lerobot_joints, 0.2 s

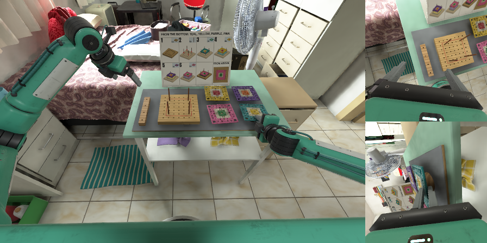R joints 36 71 -62 126 -2 -56 -5, 581 -358 45, 89 -6 -45, -45 3 -89, 12. L joints 67 41 -46 105 67 -98 -155, 647 213 222, 39 -19 -90, -43 -90 0, 108. Torso joints 530. Base. Camera 131 -2 558, 65 -1 -76, -2 -100 0
{"right_j1.pos": 35.5, "right_j2.pos": 71.2, "right_j3.pos": -62.5, "right_j4.pos": 125.8, "right_j5.pos": -2.4, "right_j6.pos": -56.0, "right_j7.pos": -5.4, "right_grip.pos": 11, "left_j1.pos": 67.4, "left_j2.pos": 40.9, "left_j3.pos": -46.2, "left_j4.pos": 105.2, "left_j5.pos": 67.0, "left_j6.pos": -98.0, "left_j7.pos": -155.0, "left_grip.pos": 98, "t1.pos": 530.2, "forward.pos": 0.0, "left.pos": 0.0, "turn_left.pos": 0.0}

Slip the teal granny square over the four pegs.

{"right_j1.pos": 33.5, "right_j2.pos": 71.2, "right_j3.pos": -61.9, "right_j4.pos": 126.1, "right_j5.pos": -8.9, "right_j6.pos": -55.9, "right_j7.pos": -2.0, "right_grip.pos": 0, "left_j1.pos": 67.5, "left_j2.pos": 40.9, "left_j3.pos": -46.2, "left_j4.pos": 105.1, "left_j5.pos": 67.0, "left_j6.pos": -98.1, "left_j7.pos": -155.0, "left_grip.pos": 98, "t1.pos": 529.9, "forward.pos": 0.0, "left.pos": 0.0, "turn_left.pos": 0.0}
